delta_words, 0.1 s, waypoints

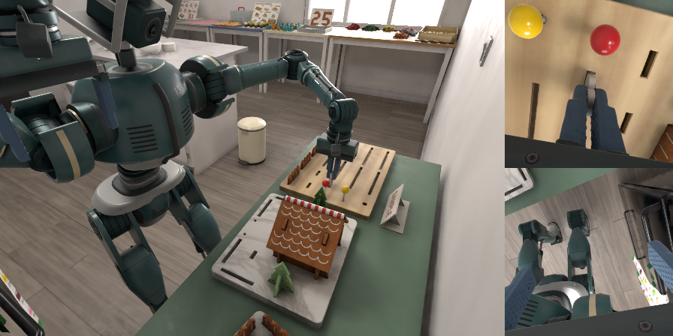R -259 180 363, 0 100 0, -64 0 -77, 110. L 240 512 731, -1 100 -1, -85 0 53, 6. Base. Camera 573, -1 55 83, 100 1 0

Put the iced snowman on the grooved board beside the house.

R right 0 L up 20 ccw 1 close 6 B500500500
